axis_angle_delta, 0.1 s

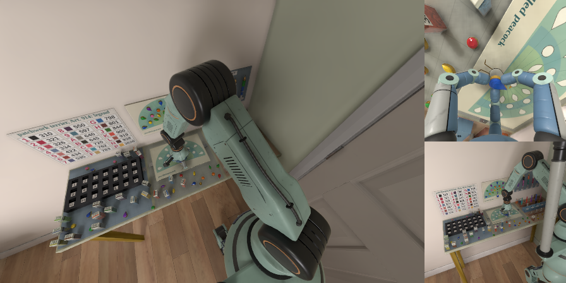R 448 174 824, 0 0 -100, 100 5 0, 21, tips 0 -19 132, 17 10 131, -16 9 132. Base. Camera 38 180 1532, 54 -25 -81, -42 -91 0

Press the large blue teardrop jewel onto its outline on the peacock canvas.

position: 0.0 0.1 -0.1; rotation: 0.08 -0.06 -1.00 0.2; gripper: 0.6; thumb: 0.0 0.2 0.0; index: -0.3 -0.2 -0.2; middle: 0.3 -0.1 -0.2
base: 0.0 0.0 0.0
